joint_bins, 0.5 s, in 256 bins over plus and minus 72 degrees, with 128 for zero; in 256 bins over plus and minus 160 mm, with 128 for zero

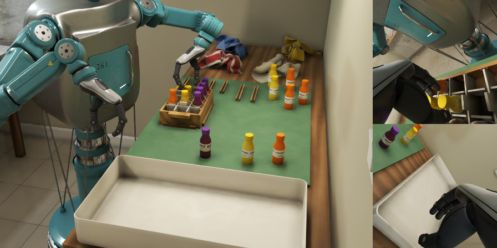R joints 43 60 -13 132 55 -95 17, 463 -327 1001, 9 -24 -97, 94 35 0, 42, tips 15 18 124, 21 75 126, 4 75 126. L joints 52 68 -42 130 109 -77 -73, 338 202 934, 19 -12 -97, 53 85 0, 40, tips 15 -18 125, 22 -73 126, 4 -73 126. Torso joints 260. Base. Camera 1270 -1045 1560, -53 71 -46, 80 60 0

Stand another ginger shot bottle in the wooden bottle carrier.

128 128 128 128 128 128 128 112 128 128 128 128 128 128 128 128 128 125 142 137 107 138 128 116 112 128 126 128 128 128 128 128 128 128 128 128 128 128
